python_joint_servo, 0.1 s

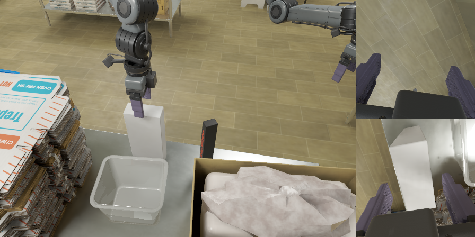R joints -17 113 0 101 -69 18 65, 384 -559 274, 0 0 -100, 68 -74 0, 72. L joints 47 -9 2 65 -20 -113 24, 646 152 218, 0 0 -100, 0 -100 0, 94. Torso joints 598. Base. Camera 909 -824 812, -55 42 -72, 61 79 -1
right.servo_j([-0.291, 1.964, 0.005, 1.765, -1.198, 0.310, 1.141])
right.gripper.move(0.072)
left.servo_j([0.813, -0.155, 0.036, 1.129, -0.351, -1.967, 0.413])
left.gripper.move(0.094)
torso.move(0.598)
base.move(0.000, 0.000, 0.000)

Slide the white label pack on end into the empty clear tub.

right.servo_j([-0.383, 1.939, 0.024, 1.756, -1.136, 0.266, 1.149])
right.gripper.move(0.067)
